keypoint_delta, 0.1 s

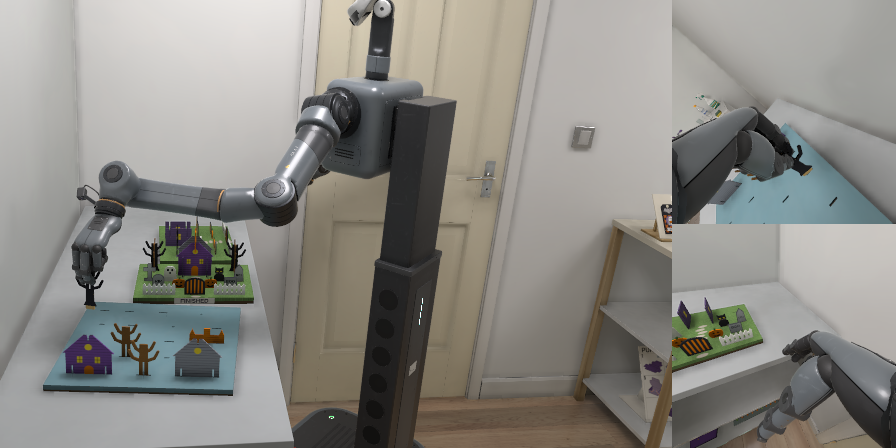R -139 687 2140, -19 85 -50, -86 10 50, 96, tips 17 -13 122, 29 106 123, 6 107 125, -18 107 121. L -480 613 1337, -1 100 -3, 17 3 99, 0, tips 16 -41 123, 24 -55 124, 6 -53 124, -13 -41 58. Base. Camera 764, 3 32 95, 100 -9 0

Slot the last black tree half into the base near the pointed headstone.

R500500500500500500500500500t500500500 L490493551502500499495500501t504473487i499515493m500515492r500500500 B500500500
